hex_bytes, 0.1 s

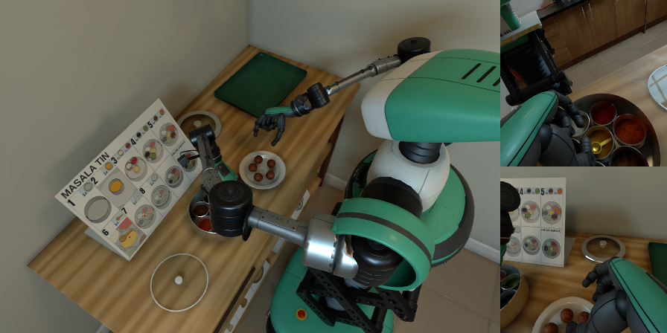R 51 851 736, -36 79 -50, -81 0 59, 37, tips 15 11 124, 15 82 126, 6 44 74, -10 40 66, -22 39 59. L -96 918 525, -17 95 -25, -83 0 56, 5, tips 17 -32 106, 18 -62 108, 7 -43 74, -10 -40 66, -21 -39 60. Base. Camera 999, 0 81 59, 100 0 0

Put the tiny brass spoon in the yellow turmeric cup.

8008008008008008009FF8008008008008008008008008008008008008008008007E97FD7E67FD7DC803F27800800800800800800800800800800800800800800800800800800
